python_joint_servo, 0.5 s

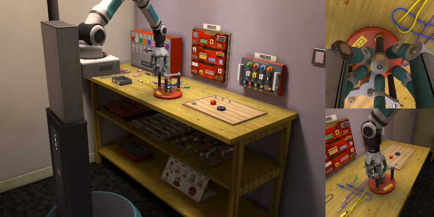R joints -22 42 94 0 43 44, 594 214 158, 0 0 -100, 93 -37 0, 38, tips 0 -26 147, 26 -8 147, 16 22 146, -16 22 147, -25 -8 146. Torso joints 837. Base. Camera -574 -1649 704, 51 79 -35, 84 -54 1
arm.servo_j([-0.379, 0.738, 1.648, 0.003, 0.750, 0.760])
arm.gripper.move(0.038)
arm.move_thumb(0.000, -0.026, 0.147)
arm.move_index(0.026, -0.008, 0.147)
arm.move_middle(0.016, 0.022, 0.146)
arm.move_ring(-0.016, 0.022, 0.147)
arm.move_little(-0.025, -0.008, 0.146)
torso.move(0.837)
base.move(0.000, 0.000, 0.000)

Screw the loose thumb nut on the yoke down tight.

arm.servo_j([-0.377, 0.742, 1.642, 0.004, 0.756, -0.302])
arm.move_thumb(0.000, -0.027, 0.146)
arm.move_index(0.026, -0.009, 0.146)
arm.move_middle(0.015, 0.022, 0.146)
